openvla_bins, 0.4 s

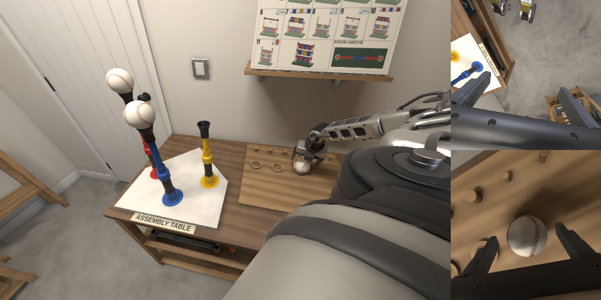R 379 53 723, 14 55 82, 89 29 -34, 93. L -302 26 -6, 0 76 64, -73 44 -52, 110. Base. Head -43 40. Camera 586, 0 -77 -64

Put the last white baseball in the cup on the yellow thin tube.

128 148 145 128 128 128 215 128 128 128 128 128 128 255 128 128 128 128 128
